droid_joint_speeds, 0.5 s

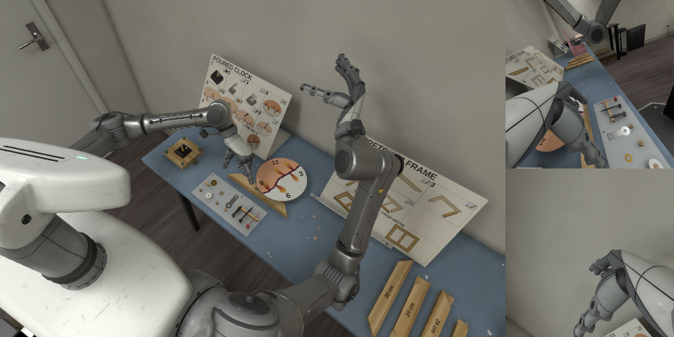R joints 33 23 12 113 -124 48 -104, 656 -152 563, 35 92 17, 92 -37 10, 104, tips 9 -10 133, 25 112 135, 7 113 135, -11 113 131. L joints 51 37 -52 96 98 -74 -33, 548 51 129, -29 0 -96, 9 100 -3, 74, tips 9 10 133, 17 -112 134, 6 -47 80, -10 -43 71. Torso joints 870. Base. Camera 65 -276 1004, 50 27 -82, 47 -88 -1

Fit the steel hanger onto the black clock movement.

[0.00, 0.00, 0.00, 0.00, 0.00, 0.00, 0.00, 0.00, 0.000, 0.000, 0.000, 0.000, 0.000, 0.000, 0.000, 0.000, 0.000, 0.000, 0.000, 0.000, 0.01, 0.00, 0.00, 0.01, 0.01, -0.02, -0.02, 0.29, 0.000, 0.000, 0.000, 0.000, 0.000, 0.000, 0.000, 0.000, 0.000, 0.000, 0.000, 0.000, 0.000, 0.000, 0.000, 0.000]
